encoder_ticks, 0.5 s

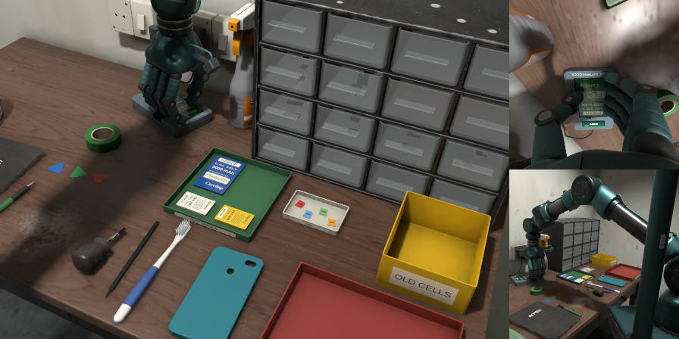R joints -45 55 70 0 56 -160, 518 500 40, -2 -1 -100, -91 -42 2, 35, tips 0 -27 144, 35 22 146, 12 26 147, -12 26 146, -35 25 146. Camera 355 -341 598, 27 72 -65, 94 -33 2
1536,2668,2846,2044,2690,231,35,0,-27,144,35,22,146,12,26,147,-12,26,146,-35,25,146

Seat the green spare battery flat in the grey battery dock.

1537,2670,2844,2042,2690,231,38,0,-29,144,35,27,147,12,26,146,-12,27,146,-35,27,146
